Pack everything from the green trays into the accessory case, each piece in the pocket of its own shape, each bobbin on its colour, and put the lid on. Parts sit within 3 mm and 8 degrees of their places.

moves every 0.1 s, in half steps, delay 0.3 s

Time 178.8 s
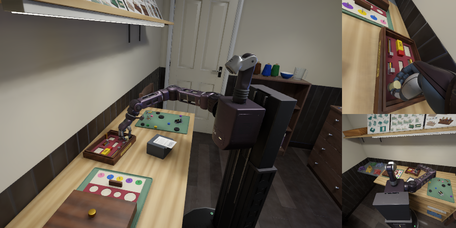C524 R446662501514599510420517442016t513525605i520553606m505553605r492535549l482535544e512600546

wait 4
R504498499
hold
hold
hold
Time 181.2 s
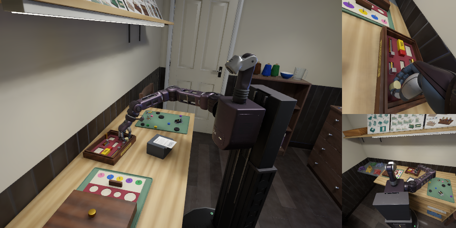C524 R446663501513599509421516441016t513524605i520553606m505553605r492535549l482535544e512601546

hold
R503500499
hold
hold
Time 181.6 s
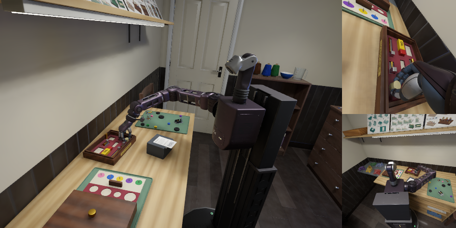C524 R446664501512599508420514441016t513524605i520553606m505553605r492535549l482535544e513601546

Rt500504499i500497499m500499500
Rt499500500i500499500m500499500
Rt500498500i500502500m500502500
Rt500496500i499505500m500504500
Rt501494500i500508500m500508500r500500502l500500501
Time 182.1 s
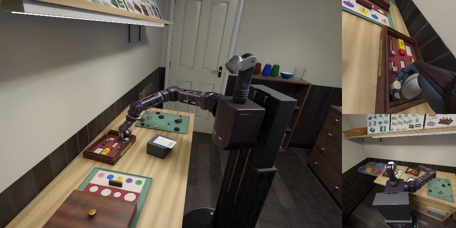C524 R446664501512599508420514441016t513524605i520553606m505553605r492535549l482535544e513601547

Rt500496500m500506500r500500503l500498502
Ri500506500m500503500l500499502
Rt500500499i500504499r499500503l501498503
hold
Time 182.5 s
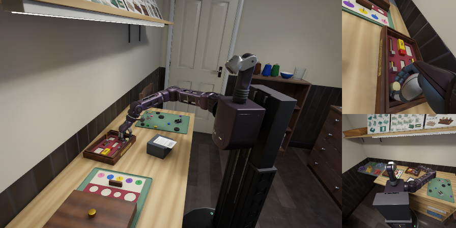C524 R446664501512599508420514441026t513519605i520558606m505558605r492535549l482535545e513601547

Rl501499502
R503496499i500499500r500500502
R504494499i500498500l500500501
R504488499l500500501
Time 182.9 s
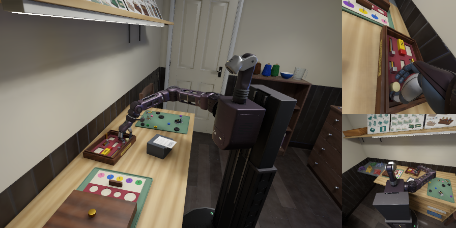C524 R446664501512599508420514441030t513519604i520562605m505560605r491535553l482533548e513601547

R504484499r500499501l500500501
R502478501l500500501
R502470501
R501460498i500499501
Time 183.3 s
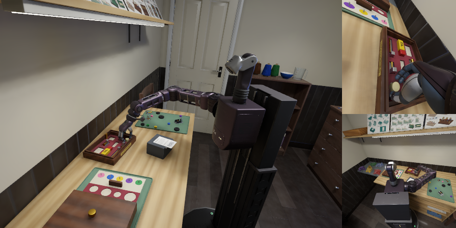C524 R446663501512599508420514441029t513519604i520560605m505560605r491535554l482533549e513601547

R503454499
R503462499
R503478499
hold
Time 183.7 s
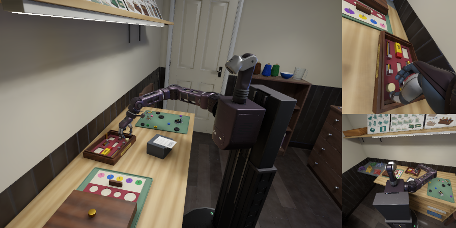C524 R446657501512599508420514441029t513519604i520560605m505560605r491534555l482532550e514599548

hold
hold
hold
hold
Rt500497501i500505501m500497498
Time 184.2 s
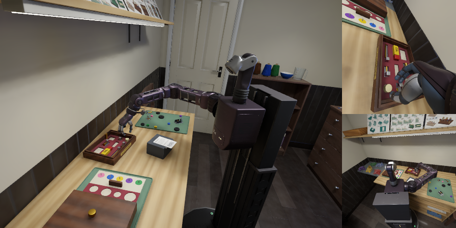C524 R446653501512599508420514441029t513519604i520559606m505560605r491534555l482532550e514597548

Rt500489502i498514501m499486489
Rt500479501i497523500m499478474
Rt500475498i496524497m500480466
Rt500481497i495516497m501491473
Rm501498483
Rm500500492
hold
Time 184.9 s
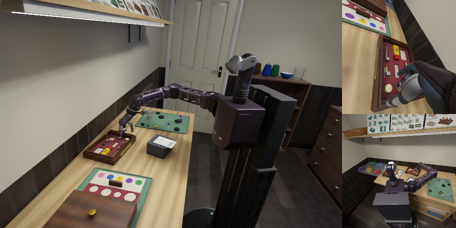C524 R446653501512599508420514441047t513500606i517581606m504538581r491534555l482532550e514597548

R504498501t500509501i499495501m500500498
R507498522499504502500t500517501i499489501
R514500547499506504500t500516501i499489501
R522500579497508503500t500513500i500487500
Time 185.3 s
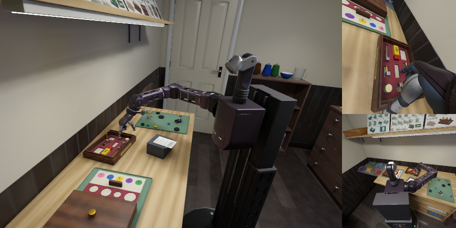C524 R446653501512599508420514441060t513490603i513589604m505536564r491534555l482532550e514597548

R529500603497508503500t500514500i500488500
R531498614498510506500t500514500i500488500
R533498615498512506500t500512500i500488500
R532498617499512504500t500501500i500493500
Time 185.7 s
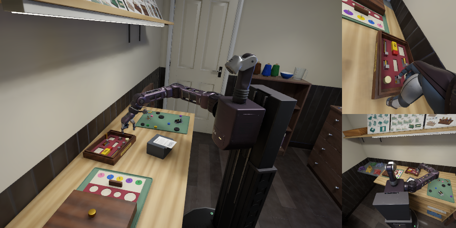C524 R448653510511599507418513444037t513507604i512576605m505537563r491534555l482532550e519598553

R530498616499510504500t500502499i500495499m500500498l500500499
R530500616499510504500t500502500i500496500m500500499l500500501
R532500617499512504500t500502500i500497500l500501500
R530500616498512506500t501505499i501494499m500500498r500500498l500501499
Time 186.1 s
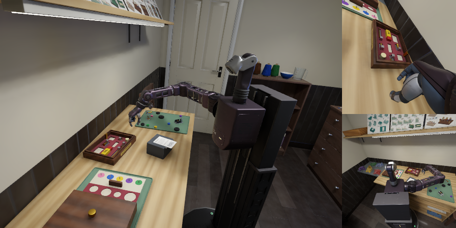C524 R454653533508600504414509450017t513520604i513562605m505536563r491534555l482532550e533597563

R530498616498512506500t500501500i500499500m500500501r500500501l501500500
R530500616498510506500t500505499i500495499m500500499r500500499l501500499
R532500612499510504500t500499500i500501500m500500502r500500501l500500501
R530502610499512504500t500505499i500495499m500500499r500500499l500500499
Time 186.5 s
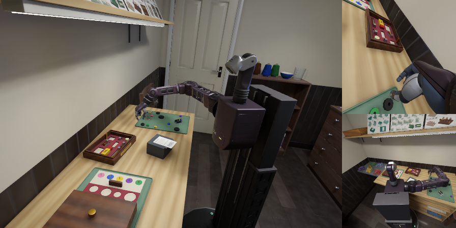C524 R460653556505600502410505456013t513521604i513558605m505536561r491534555l482533550e543596568

R528506605498514506500t500499500i500500501m500500501r500500501l500500501
R522510579t500504499i500495499m500500499r500500499l500500499
R514514551t500497501i500503501m500500501r500500501l500500501
R505512523500502500500
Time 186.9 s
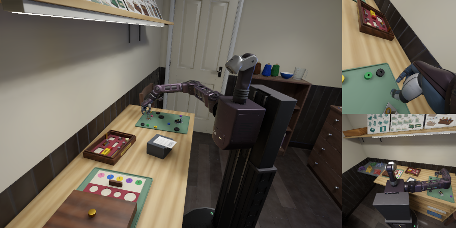C524 R466654579502600500407502463009t513524604i513555604m505536562r491534555l482533549e548596569

R503508505
R501504498
R501502496
hold
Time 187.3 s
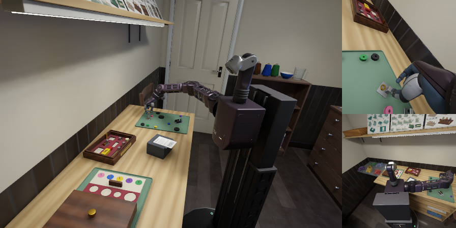C524 R469656591500600499406499467009t513524604i513555605m505536562r491534555l482533550e546597569

hold
hold
R501516498502500501500
R499534497502498501500t500501500i500499500
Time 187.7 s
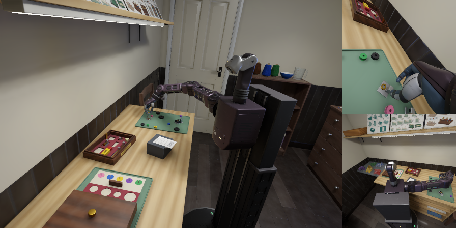C524 R469657591500600499405500468011t513522604i513557605m505536562r491534555l482533550e546597569

R499542497t500505499i500495499l501500499
R499536496t500502500i500497500l501500500
R501522496t500504499i500496499
Rt500498500i500501500
Rt500503499i500496499
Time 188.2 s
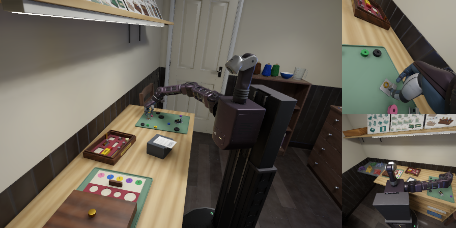C524 R469662591500600500406499467010t513524604i513555605m505536562r491534555l482533550e544599568

Rt500502501i500498501
hold
Ri500497501
Rt500498500i501494500
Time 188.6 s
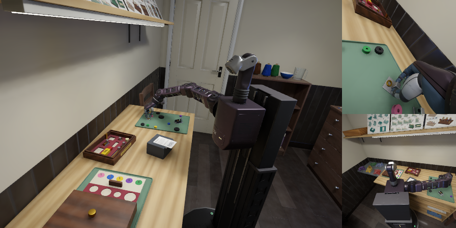C524 R469665591500600500406500467007t513525604i513553605m505536562r491534555l482533550e543600568

Rt499501499i500497499
Rt500507498i501494497r500500499l500500499
Rt501513496i501492496m500500498r500500497l500500498
Rt502515496i502490496m500500497
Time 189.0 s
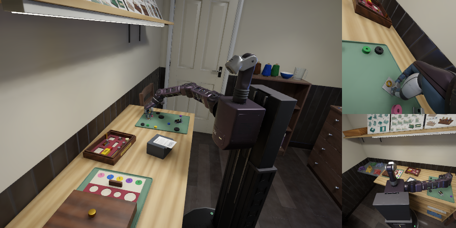C524 R469665591500600500406499467004t513527605i513550606m505536562r491534555l482533550e543599568

R501494498t502513496i502489496l501500498
R501474498500502500500m500500497r500500498l501500498
R497450495500506500500m500500497r500500498
R486428478497512501500r500500498l500500498
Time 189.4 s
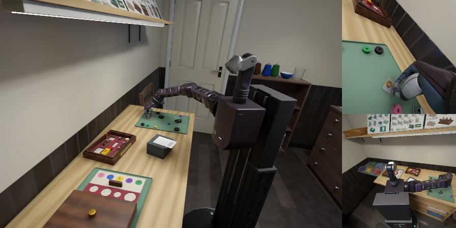C524 R469665591500600500406500467002t513528604i513549605m505536560r492534553l482533548e543599568

R468420457494518504500
R448436436494520506500m500500497r500500498l500500498
R432460420494522506500
R425482411496520505500
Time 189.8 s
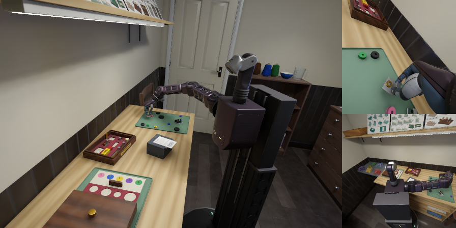C524 R468657590499600499404499471002t513528604i514549605m506537557r492534551l483533546e546597569

R423494409496520505500m500501498r500501498l500501499
R426498405494518504500
R430498402494518504500
R437498398496518505500
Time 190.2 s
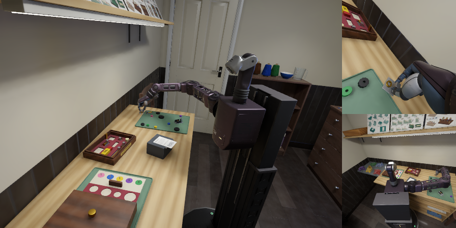C524 R456648576495600496401495484002t513528604i514549605m506537554r492534549l482533545e544596568

R440498395496520505500
R449498394496520505500r500501499l500501499e447500469
R453498389494518504500
R460498387494518506500
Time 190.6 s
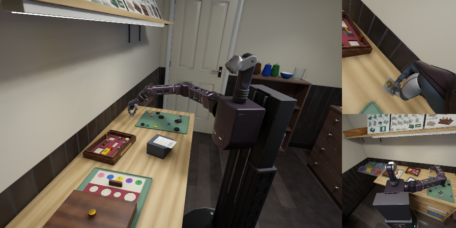C524 R441648557492599494400492497002t513528604i514549605m506538553r492535548l482534544e534598564

R467500385494518504500
R471504387496520505500
R473510387496522505500
R476528397496522507500
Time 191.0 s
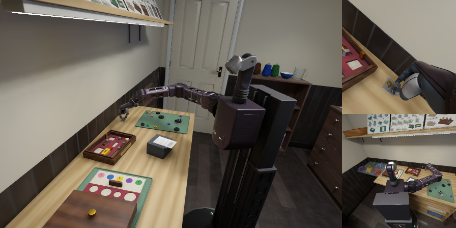C524 R431648536488599492401489510002t513528604i514549605m506538553r492535547l482535543e524599557

R480544415494520506500
R488550447496514505500
R498544476
R502528494
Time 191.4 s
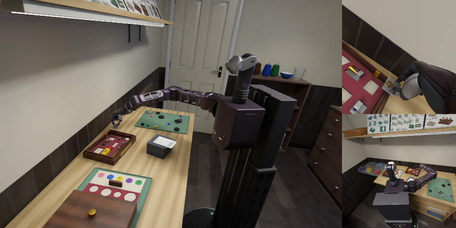C524 R425651514484598491404486524002t513528604i514549605m506538553r492536547l482535543e513602547

R503514499
R503504499
R503502499500500500500
hold
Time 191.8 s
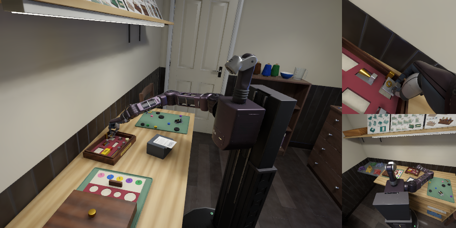C524 R423660508481598490406485530002t513528604i514549605m506538553r492536547l482535543e510607542

hold
R503500499
hold
hold
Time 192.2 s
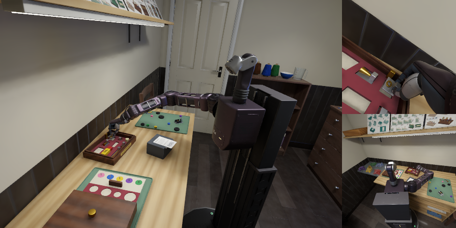C524 R423660508481598490406485530002t513528604i514549605m506538553r492536547l482535543e510608541

hold
R501504498497502497500
R501510498496504494500
R501512498495504496500
R503508499
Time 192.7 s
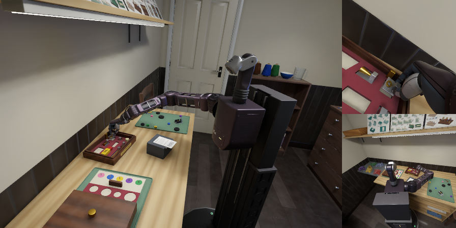C524 R423661508481598490406485530002t513528604i514549605m506538553r492536547l482535543e510608541

R504504501t503512496
R507500504
hold
R506498502501500498500
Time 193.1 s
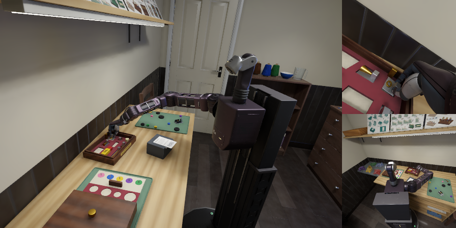C524 R423663508483598488406488532002t513528604i514549605m506538553r492536547l482535543e509609541

R501500498504500493500e491490490
R499504497508500488500
R496504494510500482500
R496504494511500480500
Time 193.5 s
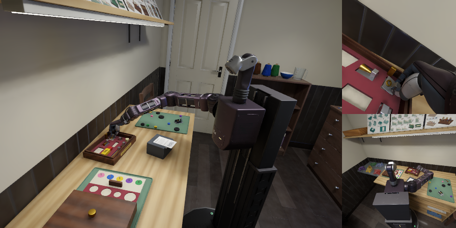C524 R424663508484598488406489532002t514528604i514549605m506538553r492536547l482535543e510609541

R496504492512500483500
R498504493513500487500
R499502496509500492500
hold
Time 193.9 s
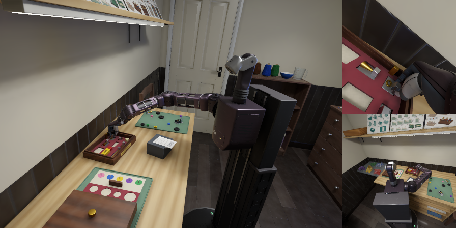C524 R423664508495600494405497532002t514529604i514549605m506538553r492536547l482535543e506607536

hold
Rt501509497i501492497
Rt500503499i500497499
Rt500499500i500501500
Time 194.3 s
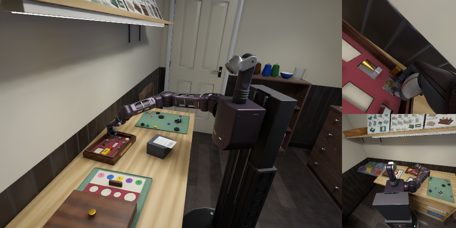C524 R423665507500600499405500531002t514529604i514549605m506538553r492536547l482535543e504607532

Rt500497500i500503500
Ri500503500
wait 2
R503494497i500502500m500498503r500500503l500499503
R505488497t499499500m500499506r500499503
